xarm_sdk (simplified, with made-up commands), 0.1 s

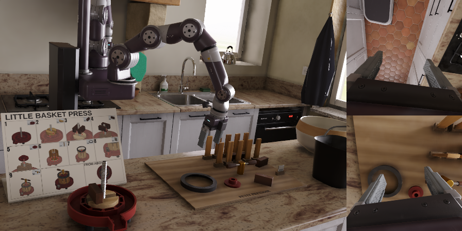R 344 -476 155, -5 20 -98, 97 24 0, 88. L 190 415 352, 0 0 -100, 0 100 0, 94. Base. Camera -513 -1588 623, 50 83 -26, 87 -49 10
right.set_servo_cartesian([344.2, -475.6, 155.5, 179.9, -12.0, 103.6])
right.set_gripper_position(793)
left.set_servo_cartesian([190.2, 415.2, 352.4, -180.0, 0.0, 180.0])
left.set_gripper_position(850)
base.move(0.0, 0.0, 0.0)

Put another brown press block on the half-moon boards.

right.set_servo_cartesian([344.3, -476.1, 155.2, 179.9, -12.0, 103.6])
left.set_servo_cartesian([190.4, 414.7, 352.5, -180.0, 0.0, 180.0])
base.move(54.7, -1.8, 0.2)
